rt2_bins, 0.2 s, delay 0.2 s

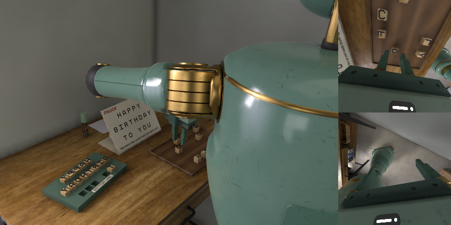R 273 -310 317, 0 0 -100, 0 -100 0, 110. L 403 266 61, 0 0 -100, -64 -77 0, 31. Base. Camera -517 249 643, 89 6 -46, 8 -100 3

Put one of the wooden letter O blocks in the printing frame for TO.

0 128 128 128 128 128 128 0 128 128 127 128 128 128 184 128 128 128
